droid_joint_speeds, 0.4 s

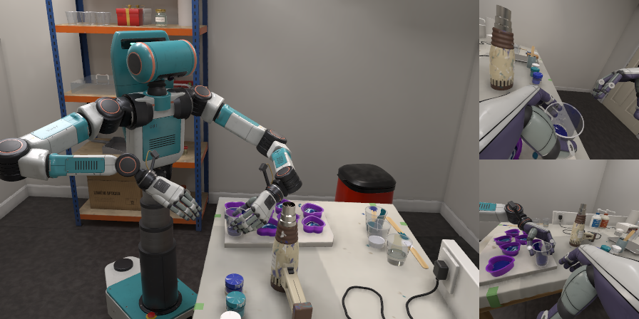R joints 55 77 -65 139 -128 39 -110, 415 -132 911, -2 53 -84, 98 18 9, 91, tips 15 -6 122, 21 99 120, 4 101 123, -12 101 119, -28 98 100. L joints 62 34 -66 81 121 -56 -4, 520 -16 873, -58 -58 -57, -71 71 -1, 56, tips 16 -9 123, 21 -82 123, 4 -78 124, -12 -75 120, -28 -73 108. Torso joints 344. Camera 1365 -785 1505, -69 63 -35, 67 74 2

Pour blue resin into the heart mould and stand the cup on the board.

[0.00, 0.00, 0.00, 0.00, 0.00, 0.00, 0.00, 0.02, 0.000, 0.000, 0.000, 0.000, 0.000, 0.000, 0.000, 0.000, 0.000, 0.000, 0.000, 0.000, 0.000, 0.000, 0.000, -0.01, 0.00, 0.00, -0.01, 0.00, 0.00, -0.01, 0.56, 0.000, 0.000, 0.000, 0.000, 0.000, 0.000, 0.000, 0.000, 0.000, 0.000, 0.000, 0.000, 0.000, 0.000, 0.000, 0.000]
